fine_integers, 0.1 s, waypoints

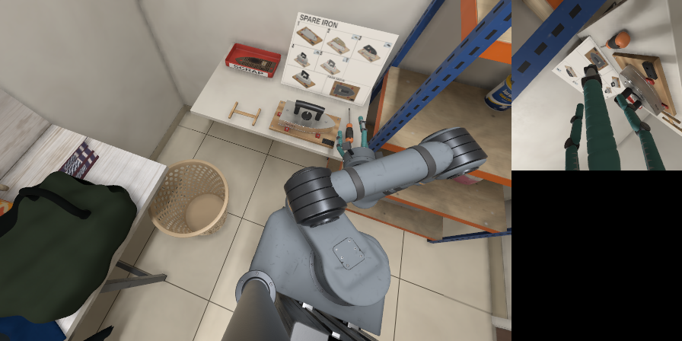R 567 6 144, 96 17 -24, -24 -4 -97, 90. Base. Camera -5 190 827, 37 14 -92, 36 -93 0
56730,587,14370,-14790,12424,-9674,9029,0,0,0

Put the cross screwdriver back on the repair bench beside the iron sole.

done
